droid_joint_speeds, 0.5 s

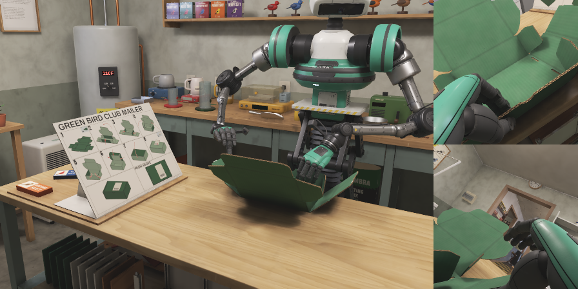R joints 3 60 -38 97 31 31 19, 473 -205 117, 64 52 -56, 45 34 83, 79, tips 15 -1 124, 21 93 125, 4 93 125, -12 94 122, -28 95 107. L joints 8 34 -43 114 9 -48 52, 412 39 41, 8 -34 -94, -98 15 -14, 0, tips 15 -39 124, 19 -53 125, 4 -51 124, -12 -49 121, -27 -51 109. Torso joints 360. Base. Camera 1620 444 522, -82 -51 -28, -53 85 0

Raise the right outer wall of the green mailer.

[0.42, 0.06, -0.28, 0.27, -0.18, -0.41, 0.29, 0.20, -0.001, 0.003, 0.002, 0.000, 0.000, 0.000, 0.000, 0.000, 0.000, 0.000, 0.000, 0.000, 0.000, 0.000, 0.000, 0.00, 0.00, 0.00, -0.01, 0.00, 0.00, 0.00, 1.00, 0.000, 0.000, 0.000, 0.000, 0.000, 0.000, 0.000, 0.000, 0.000, 0.000, 0.000, 0.000, 0.000, 0.000, 0.000, 0.000, 0.000, 0.000, 0.000]
